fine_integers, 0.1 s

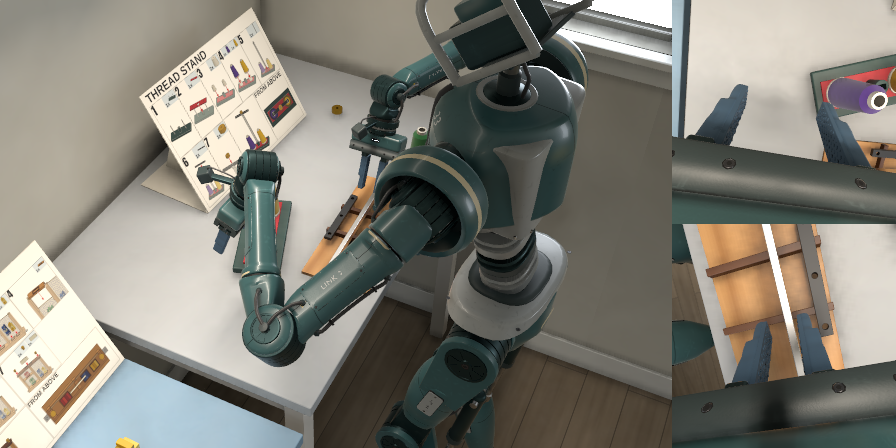R 337 -93 92, -6 40 -91, 99 13 -1, 26. L 425 270 190, 36 2 -93, 8 -100 1, 67. Base. Camera -412 1210 1404, 39 -61 -69, -84 -55 1
33700,-9275,9180,-18456,-20989,-3866,2585,42531,27003,18956,-30837,-1220,-5711,6711,0,0,0

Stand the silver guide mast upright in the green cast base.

33743,-9502,8570,-18233,-21189,-3846,2585,40751,31984,19363,-30434,-3477,-5423,6711,-5,3,-1
